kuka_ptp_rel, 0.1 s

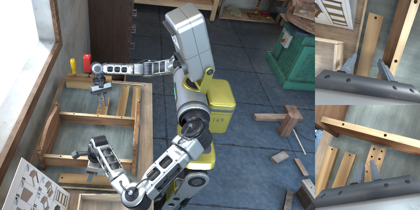R joints 36 41 -30 78 75 -103 -101, 441 -277 97, -21 39 -90, 88 48 0, 17. L joints 56 40 -76 104 52 -81 61, 448 156 79, 21 -1 -98, -2 -100 0, 62. Torso joints 467. Base. Camera 285 884 1166, -9 -74 -67, -99 2 11

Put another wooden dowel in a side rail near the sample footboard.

R: PTP_REL {A1 -0.13, A2 -0.39, A3 -0.33, A4 -1.23, A5 -0.48, A6 0.76, A7 -0.96}
L: PTP_REL {A1 0.09, A2 -0.80, A3 -0.02, A4 -1.68, A5 1.53, A6 -0.56, A7 -1.03}
